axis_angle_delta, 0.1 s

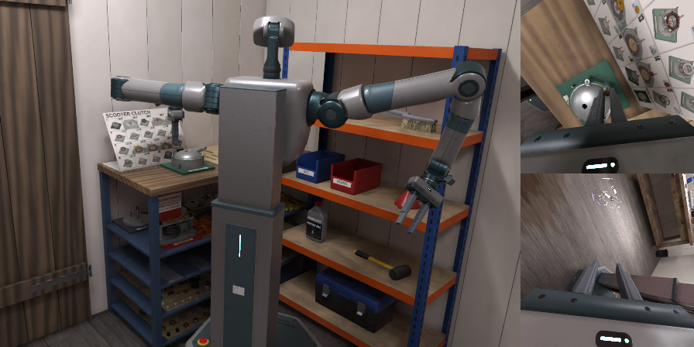R 17 -529 899, -64 30 -71, -31 74 60, 42. L 387 633 984, -1 0 -100, 69 73 0, 12. Base. Camera -1478 -582 1470, 89 36 -28, 38 -92 4

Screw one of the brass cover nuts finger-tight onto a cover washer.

right position: 0.0 0.0 0.0; rotation: 0.42 0.91 0.04 0.1; gripper: 4.3
left position: -0.2 0.0 -2.1; rotation: -0.13 -0.99 0.05 0.2; gripper: 0.0
base: 0.0 0.0 0.0
